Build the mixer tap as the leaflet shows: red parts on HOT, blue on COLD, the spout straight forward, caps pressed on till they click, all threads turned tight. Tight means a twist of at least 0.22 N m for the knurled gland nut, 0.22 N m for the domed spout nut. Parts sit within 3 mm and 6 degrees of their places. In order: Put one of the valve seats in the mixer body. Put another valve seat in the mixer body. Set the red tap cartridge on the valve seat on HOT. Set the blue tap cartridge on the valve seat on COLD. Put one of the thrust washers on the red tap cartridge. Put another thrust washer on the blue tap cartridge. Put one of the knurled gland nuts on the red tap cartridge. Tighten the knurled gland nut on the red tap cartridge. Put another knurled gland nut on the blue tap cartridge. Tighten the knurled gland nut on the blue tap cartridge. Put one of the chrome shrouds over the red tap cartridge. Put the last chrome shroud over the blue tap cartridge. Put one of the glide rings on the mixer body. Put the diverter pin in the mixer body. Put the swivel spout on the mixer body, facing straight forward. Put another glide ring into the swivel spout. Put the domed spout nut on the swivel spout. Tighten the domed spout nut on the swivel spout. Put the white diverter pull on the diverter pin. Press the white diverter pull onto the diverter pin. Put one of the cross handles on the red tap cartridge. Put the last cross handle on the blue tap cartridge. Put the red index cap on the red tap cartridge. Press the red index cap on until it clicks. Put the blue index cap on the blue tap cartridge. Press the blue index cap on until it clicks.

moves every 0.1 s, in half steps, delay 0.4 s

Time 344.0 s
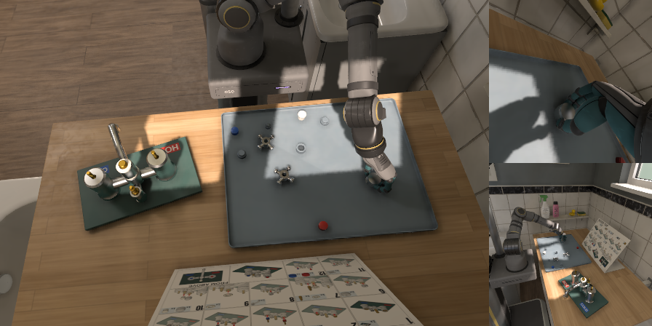C566 R574684321500600500558500419026t513520604i520559606m505558605e549601410

R371466500502532500500
R371466500502534502500
R371466500500534502500
R371466500500534500500
R369466499500532500500
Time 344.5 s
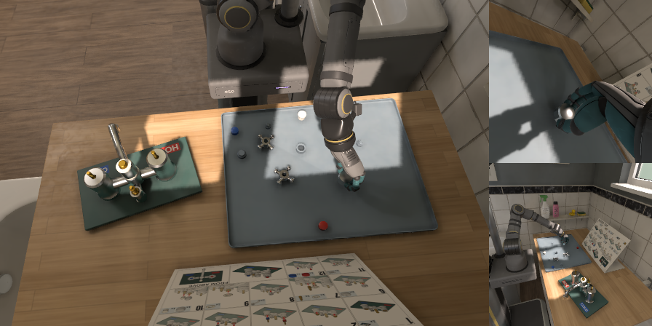C566 R551678321501600500542500409026t513520604i520559606m504558605e543593412

R369466499502532500500e484486490
R371466500502534502500t500519495i499489497m501491497
R373466500502534502500
R372466502500534500500
R370466501500532500500e484494470
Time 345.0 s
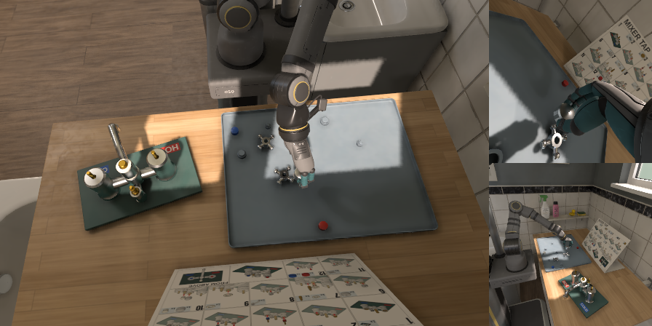C566 R523670321501600500518500402026t513520604i520559606m504558605e538587412

R370466501500532500500e486496464
R370466501500532502500e485500460
R372466502500534502500t503520494e477498456
R372466502500534502500e474498453
R372466504502534500500e469500448
